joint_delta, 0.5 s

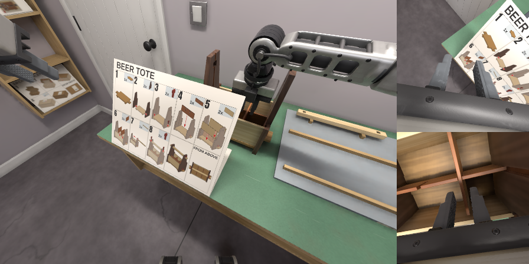R joints 91 36 -91 95 -100 89 88, 500 -165 137, 16 -9 -98, -48 -87 0, 24. L joints 119 80 -85 134 -98 94 62, 391 312 317, 61 11 -78, 18 -98 0, 36. Torso joints 466. Base. Head 0 49. Camera 118 0 456, 66 0 -75, 0 -100 0

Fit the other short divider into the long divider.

R616471537470589628477500 L499501499501499499500500 T501 B500500500
